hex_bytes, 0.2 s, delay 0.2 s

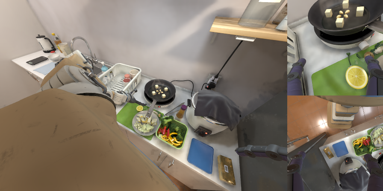R 251 230 -7, 0 100 0, -58 0 81, 126, tips 0 -74 146, 0 74 147. L -41 604 528, 49 67 56, 62 17 -76, 126, tips 0 75 146, 0 -74 147. Base. Head 54 47. Camera 703, 0 73 68, 100 0 0

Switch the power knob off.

8008008008008008000008008008008008008008F477D6FA800800800000800800800800800800800800800800800
